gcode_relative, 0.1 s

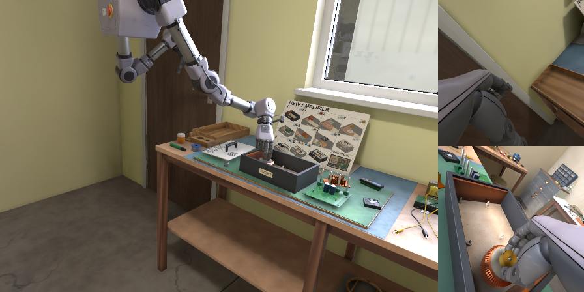R 460 -385 76, 1 0 -100, -60 -80 -1, 24, tips 13 27 124, 22 66 125, 5 65 125, -12 43 56, -28 40 51. L 440 320 353, 0 0 -100, -100 0 0, 96, tips 15 12 123, 26 -105 124, 5 -106 125, -16 -106 122, -40 -102 103. Base. Camera -432 -1283 536, 55 77 -32, 83 -56 7

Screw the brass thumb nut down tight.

T1 G91 G1 X-0.3 Y0.3 Z0.1 A0.1 B0.0 C-1.0 S9.3
